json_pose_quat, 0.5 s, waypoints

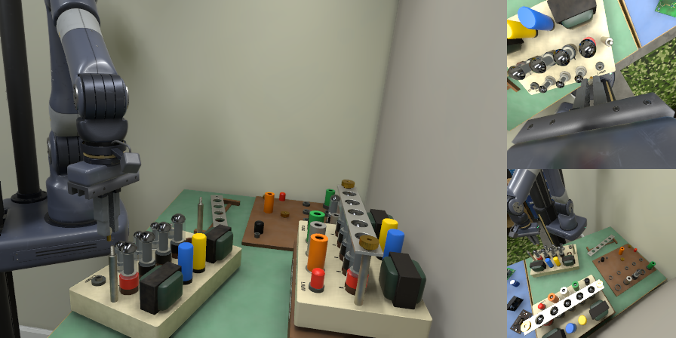R 93 -350 953, 1 1 -100, -79 -61 -1, 9. Base. Camera 33 -991 1255, 44 85 -29, 89 -44 7
{"arm": {"position": [0.093, -0.350, 0.953], "rotation": [0.004, -0.898, 0.441, -0.002], "gripper": 0.009}, "base": [0.000, 0.000, 0.000]}

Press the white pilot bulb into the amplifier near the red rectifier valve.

{"arm": {"position": [0.072, -0.356, 0.901], "rotation": [0.001, -0.900, 0.435, 0.000], "gripper": 0.000}}
